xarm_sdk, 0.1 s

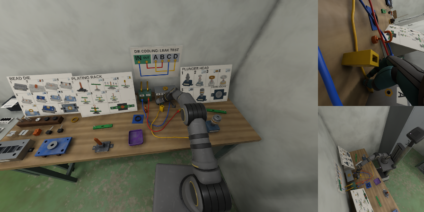R 636 195 13, 46 3 -89, -13 99 -3, 0, tips 13 31 105, 13 47 106, 5 37 59. Base. Head 3 47. Camera 19 164 661, 68 4 -74, 6 -100 0
arm.set_servo_cartesian([635.6, 195.3, 13.3, -177.7, 27.3, -171.5])
arm.set_gripper_position(0)
arm.move_thumb(12.9, 30.7, 104.7)
arm.move_index(13.5, 47.2, 106.3)
arm.move_middle(5.4, 36.6, 58.8)
base.move(0.0, 0.0, 0.0)
head.move(3.5, 47.4)

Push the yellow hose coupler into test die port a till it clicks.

arm.set_servo_cartesian([632.3, 195.7, 20.7, -177.6, 27.2, -171.5])
arm.move_thumb(13.7, 39.9, 102.1)
arm.move_index(15.3, 36.3, 102.7)
arm.move_middle(5.4, 36.6, 56.1)
